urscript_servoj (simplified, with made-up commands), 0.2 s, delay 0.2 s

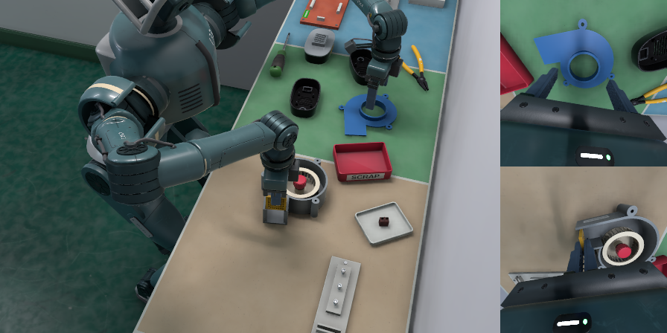R joints 127 40 -122 117 -67 73 46, 388 -161 85, 0 0 -100, -33 94 0, 4. L joints 105 52 -101 97 -81 90 -138, 480 270 75, 0 0 -100, 3 100 0, 92. Torso joints 256. Base. Camera 685 -856 1062, -30 58 -76, 90 44 -2
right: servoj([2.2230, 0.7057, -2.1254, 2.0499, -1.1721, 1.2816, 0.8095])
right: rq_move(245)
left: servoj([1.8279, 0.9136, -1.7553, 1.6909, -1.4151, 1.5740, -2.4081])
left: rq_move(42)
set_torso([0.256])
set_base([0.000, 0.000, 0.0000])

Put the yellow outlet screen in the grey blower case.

right: servoj([2.1937, 0.7027, -2.1410, 2.0600, -1.2086, 1.2513, 0.8247])
right: rq_move(244)
